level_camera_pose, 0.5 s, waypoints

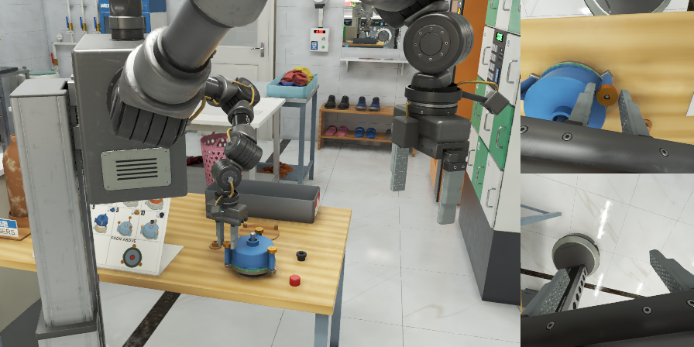R 223 259 649, 0 100 0, 26 0 -96, 110. L -90 668 1310, 0 100 0, -87 0 49, 33. Base. Camera 765, 0 33 94, 100 -1 0
R556565412500600500526500404110 L477667578500600500413500549033 B500500500

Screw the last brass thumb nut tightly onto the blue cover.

L478667577500600500425500434033
